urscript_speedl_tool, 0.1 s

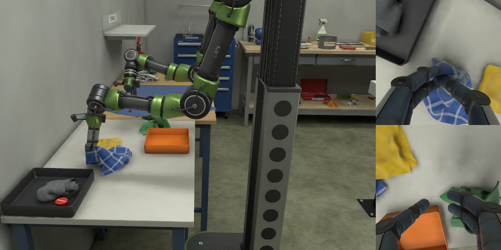R -270 539 1589, -1 100 0, 10 1 100, 26, tips 0 -22 145, 12 21 147, -12 21 147. L -373 573 1224, -20 98 0, -33 -6 94, 0, tips 0 6 146, 12 -5 148, -12 -4 147. Base. Camera 686, 0 37 93, 100 -1 0

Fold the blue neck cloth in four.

speedl(in_tool([0.000, 0.000, 0.000, 0.00, 0.00, 0.00]), a=5) # right
rq_move(202) # right
set_thumb([0.000, 0.000, 0.000]) # right
set_index([0.000, 0.000, 0.000]) # right
set_middle([0.000, 0.000, 0.000]) # right
speedl(in_tool([-0.030, -0.010, -0.051, 0.00, 0.00, 0.00]), a=5) # left
rq_move(255) # left
set_thumb([0.000, 0.000, 0.000]) # left
set_index([0.000, 0.000, 0.000]) # left
set_middle([0.000, 0.000, 0.000]) # left
set_base([0.000, 0.000, 0.00])
